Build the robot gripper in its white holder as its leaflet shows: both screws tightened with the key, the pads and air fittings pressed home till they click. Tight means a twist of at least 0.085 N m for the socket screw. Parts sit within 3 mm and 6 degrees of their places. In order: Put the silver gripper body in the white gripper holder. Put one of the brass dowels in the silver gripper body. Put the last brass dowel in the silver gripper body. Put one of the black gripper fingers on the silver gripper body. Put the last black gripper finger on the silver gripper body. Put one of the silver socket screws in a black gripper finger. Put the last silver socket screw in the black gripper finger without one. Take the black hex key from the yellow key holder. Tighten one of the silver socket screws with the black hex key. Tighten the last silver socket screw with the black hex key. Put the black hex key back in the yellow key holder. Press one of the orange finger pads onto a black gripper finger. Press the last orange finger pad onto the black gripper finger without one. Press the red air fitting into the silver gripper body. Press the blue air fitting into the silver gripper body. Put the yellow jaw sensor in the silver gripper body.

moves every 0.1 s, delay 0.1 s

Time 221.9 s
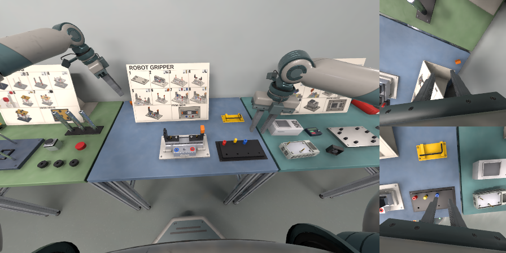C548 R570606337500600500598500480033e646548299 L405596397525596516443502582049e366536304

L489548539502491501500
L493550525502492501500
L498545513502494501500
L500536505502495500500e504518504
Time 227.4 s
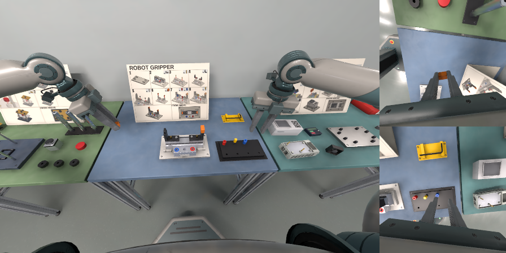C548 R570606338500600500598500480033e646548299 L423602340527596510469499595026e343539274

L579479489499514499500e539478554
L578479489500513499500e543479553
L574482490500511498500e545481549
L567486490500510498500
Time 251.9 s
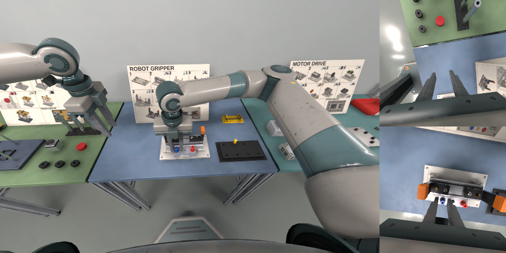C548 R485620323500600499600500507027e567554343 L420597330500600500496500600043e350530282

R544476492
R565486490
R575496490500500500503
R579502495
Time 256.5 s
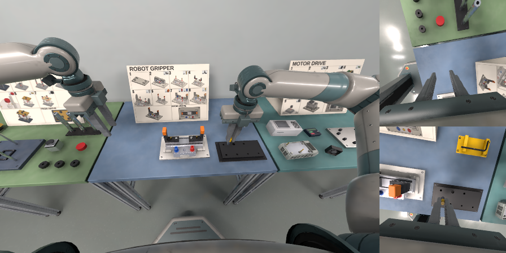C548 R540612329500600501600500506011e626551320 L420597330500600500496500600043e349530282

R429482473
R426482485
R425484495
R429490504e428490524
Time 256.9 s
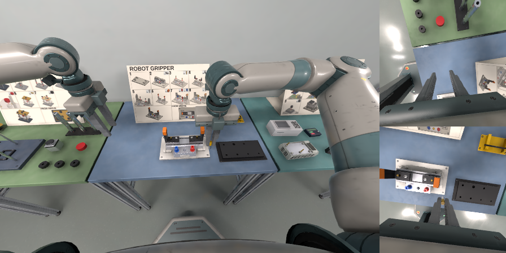C548 R516606321501600500600499506011e602545334 L420597330500600500496500600043e350530282

R436498508e435494517
R453512508
R470521505
R486524503
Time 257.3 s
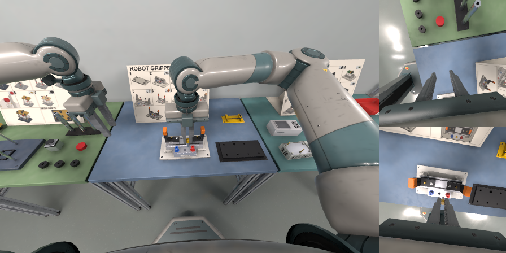C548 R495606323501600499600499506011e579542341 L420597330500600500496500600043e350530282

R495519501
R500511500
R501505499
hold
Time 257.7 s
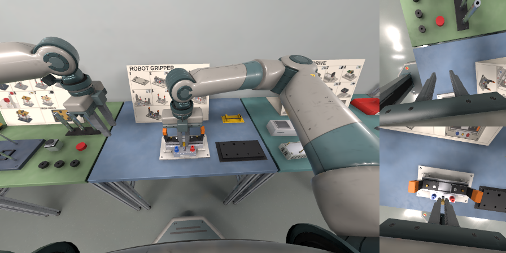C548 R493612323500600500600500506011e575547342 L420597330500600500496500600043e350530282

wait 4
R502499499
hold
hold
hold
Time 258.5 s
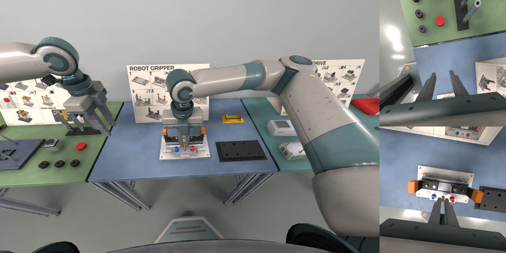C548 R493613323500600500600500506011e576547342 L420597330500600500496500600043e350530282

R502501499
R501503499
R501504499
R501504499
R501503499
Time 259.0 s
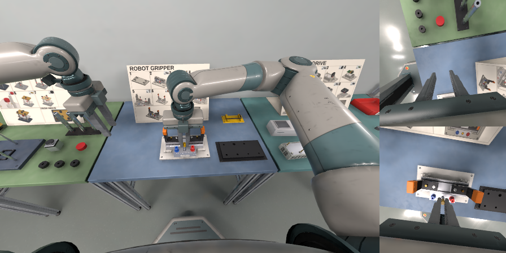C548 R493614323500600500600500506011e576548342 L420597330500600500496500600043e350530282

R501503499
R501503499
R501503499
hold
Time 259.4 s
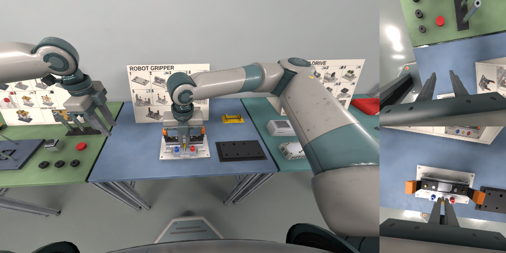C548 R493615323500600500600500506011e576549342 L420597330500600500496500600043e350530282

hold
hold
R501501499
R501503499
R501505499
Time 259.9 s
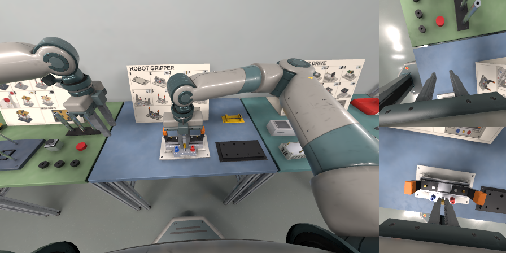C548 R493616323500600500600500506011e576549342 L420597330500600500496500600043e350530282

R501506499
R501506499
R501505499
R501503499
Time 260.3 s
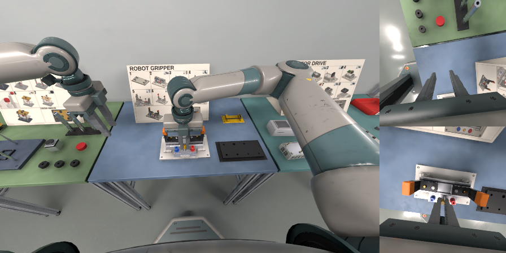C548 R493618323500600500600500506011e576551342 L420597330500600500496500600043e350530282

hold
hold
R501501499500499500515
R501501499500499500513
hold
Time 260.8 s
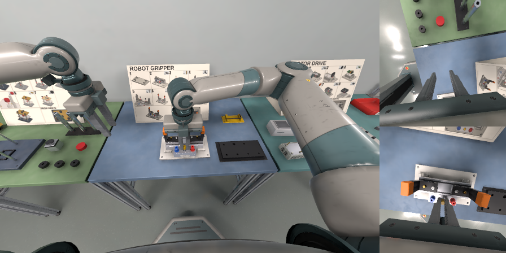C548 R493618324500600500600500506011e576551342 L420597330500600500496500600043e350530282

hold
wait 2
R501487499
R504475499500500500511
R517460498
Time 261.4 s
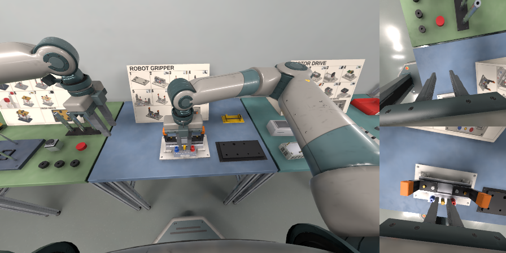C548 R493618323500600500600500507024e576551342 L420597330500600500496500600043e350530282

R533453495500500500523
R549450493
R559452492500500500521
R561457492
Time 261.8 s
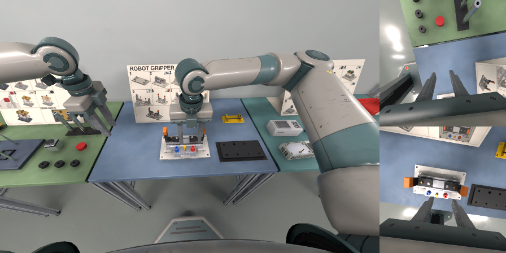C548 R502604323500600500600500507058e585542340 L420597330500600500496500600043e350530282

R558461492
R550467493
R542473494
R531481495
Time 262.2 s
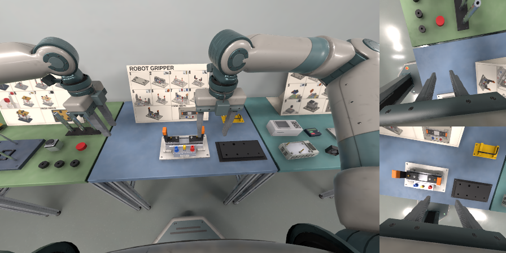C548 R521590321499600501600501507080e604534332 L420597330500600500496500600043e350530282

R522487496
R512493497
hold
hold
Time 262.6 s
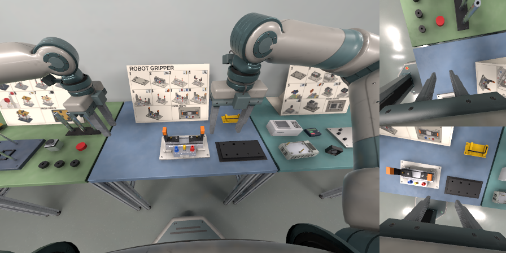C548 R529585320500600500600500507080e612532327 L420597330500600500496500600043e350530282

hold
hold
hold
hold
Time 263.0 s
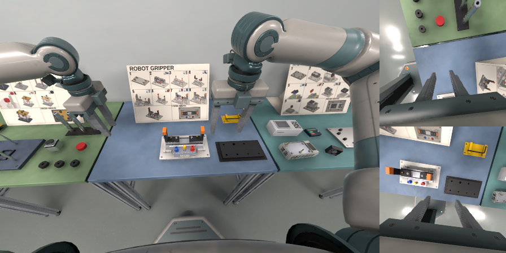C548 R529585320500600500600500507080e613532327 L420597330500600500496500600043e350530282

hold
hold
hold
hold
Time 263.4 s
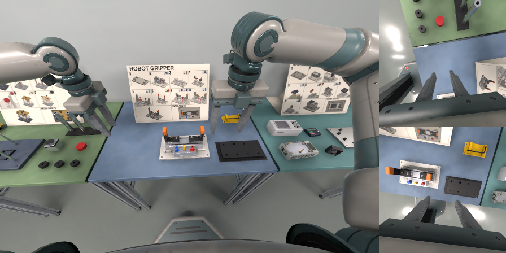C548 R529585320500600500600500507080e612532327 L420597330500600500496500600043e350530282

done
